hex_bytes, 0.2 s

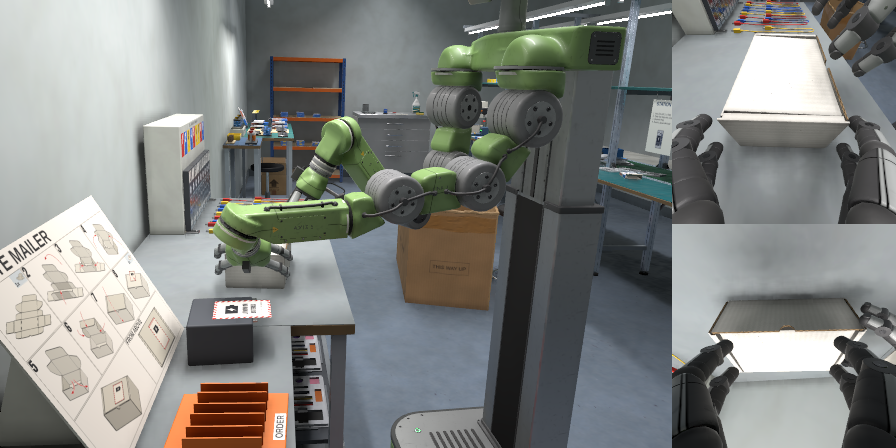R -110 350 1308, -50 86 0, 1 0 -100, 113, tips 18 -64 146, 18 64 147, -18 64 147, -18 -64 146. L -175 415 1184, -1 58 82, 100 0 1, 126, tips 19 78 144, 18 -84 139, -18 -80 143, -18 73 147. Base. Camera 478, 1 26 97, 100 -3 0

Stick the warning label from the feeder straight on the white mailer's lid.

7F97FD7F58008008001CB8008008008008008008008008008008008008A380269B80970E80200080088079B8007747AA80077C7A58008A3796800800800
